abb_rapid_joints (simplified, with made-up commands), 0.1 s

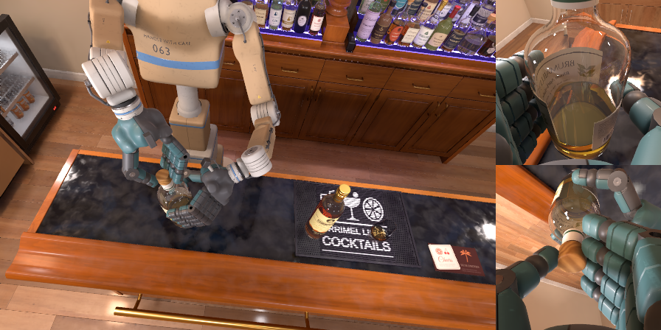R joints 89 -3 48 28 -108 -95, 675 114 346, 20 30 -93, -68 73 9, 25, tips 0 -36 180, 43 15 183, 14 15 183, -14 15 184, -43 15 183. L joints 35 26 83 80 -71 33, 689 137 194, 44 -82 -38, -89 -44 -11, 80, tips 0 56 180, 43 -50 184, 14 -50 184, -14 -50 184, -43 -50 184. Torso joints 732. Camera 1051 314 972, -56 2 -83, -9 99 8
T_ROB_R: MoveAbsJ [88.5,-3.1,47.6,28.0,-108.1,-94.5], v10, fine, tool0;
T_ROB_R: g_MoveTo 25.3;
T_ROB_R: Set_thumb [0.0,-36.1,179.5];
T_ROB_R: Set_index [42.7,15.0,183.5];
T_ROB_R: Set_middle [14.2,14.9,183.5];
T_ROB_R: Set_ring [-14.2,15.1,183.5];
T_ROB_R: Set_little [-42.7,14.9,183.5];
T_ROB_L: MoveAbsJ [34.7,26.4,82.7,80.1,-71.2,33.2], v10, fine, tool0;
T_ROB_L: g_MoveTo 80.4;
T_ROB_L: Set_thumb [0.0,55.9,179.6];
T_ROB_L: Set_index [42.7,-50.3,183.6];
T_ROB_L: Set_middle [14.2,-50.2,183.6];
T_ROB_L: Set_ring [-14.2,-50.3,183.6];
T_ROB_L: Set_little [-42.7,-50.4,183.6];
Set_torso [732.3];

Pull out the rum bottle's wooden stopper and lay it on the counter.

T_ROB_R: MoveAbsJ [88.7,-3.0,47.4,28.0,-108.2,-94.4], v20, fine, tool0;
T_ROB_R: g_MoveTo 10.3;
T_ROB_R: Set_thumb [0.0,1.4,163.8];
T_ROB_R: Set_index [42.7,-2.7,175.7];
T_ROB_R: Set_middle [14.2,-2.7,175.7];
T_ROB_R: Set_ring [-14.2,-2.6,175.8];
T_ROB_R: Set_little [-42.7,-2.7,175.7];
T_ROB_L: MoveAbsJ [34.4,26.5,82.9,80.4,-70.9,32.9], v40, fine, tool0;
T_ROB_L: g_MoveTo 65.5;
T_ROB_L: Set_thumb [0.0,14.8,170.9];
T_ROB_L: Set_index [42.7,-29.6,180.6];
T_ROB_L: Set_middle [14.2,-29.5,180.6];
T_ROB_L: Set_ring [-14.2,-28.6,180.6];
T_ROB_L: Set_little [-42.7,-28.7,180.6];
